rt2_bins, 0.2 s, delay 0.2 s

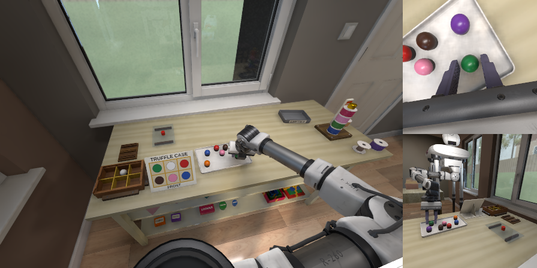R 671 -319 785, 36 -14 -92, -37 -93 0, 36. Base. Camera 250 -22 1371, 71 -19 -68, -26 -97 0

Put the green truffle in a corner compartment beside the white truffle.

0 128 128 128 128 128 128 191 128 128 128
